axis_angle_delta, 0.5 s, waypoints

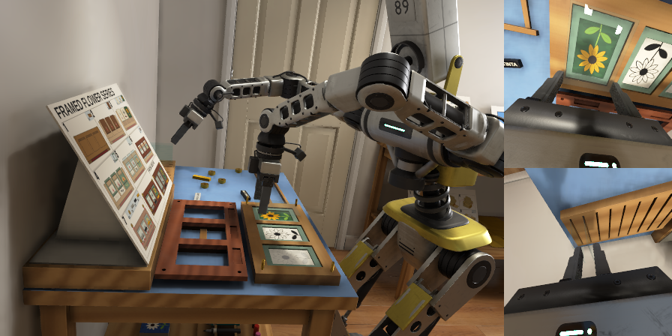R 575 -491 113, 56 -11 -82, 19 98 0, 20. L 424 -71 53, 6 -1 -100, 24 97 0, 84. Base. Camera 783 739 403, -36 -89 -28, -93 34 10

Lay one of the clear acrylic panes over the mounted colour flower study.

right position: 2.1 -0.4 -3.0
left position: 0.3 -0.1 -1.4; rotation: 0.99 0.12 0.00 4.1; gripper: 7.8
base: 0.0 0.0 0.0
